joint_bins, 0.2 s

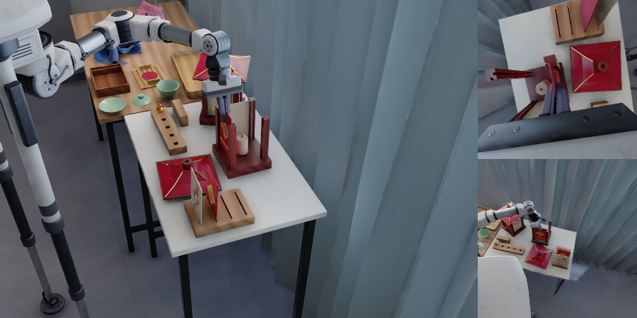R joints -20 90 84 102 78 78 31, 641 -335 184, -14 -33 -93, -92 39 0, 2. Torso joints 630. Camera -260 -1274 1090, 55 54 -63, 71 -71 1

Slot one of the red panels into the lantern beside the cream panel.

128 124 134 128 133 124 128 0 128
